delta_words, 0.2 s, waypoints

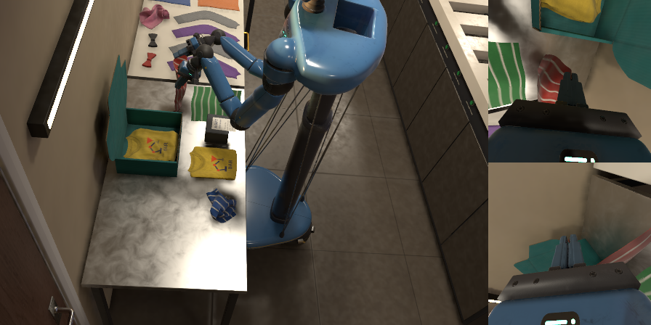R -137 1447 1738, -86 38 -33, 34 92 19, 6. L -110 1436 1529, -48 88 0, -88 -48 -1, 2. Base. Camera 1653, 10 79 61, 99 -13 0

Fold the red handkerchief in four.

R left 33 down 48 cw 1 tipright 2 close 3 L left 45 down 51 tipleft 1 close 2 B500500500
